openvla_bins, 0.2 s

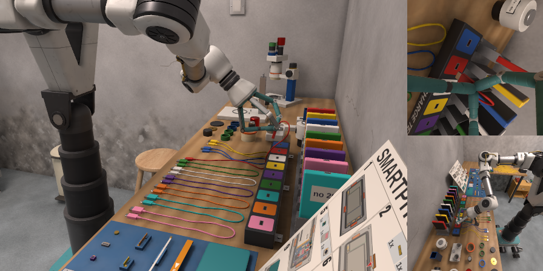R 229 -4 895, 70 71 8, 64 -59 -49, 0, tips 0 -5 164, 6 1 168, -7 1 168. Base. Camera 409, -1 -93 -36

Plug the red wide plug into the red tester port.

134 134 130 127 131 122 0 128 128 128 128 128 128 128 128 128 128 128 128
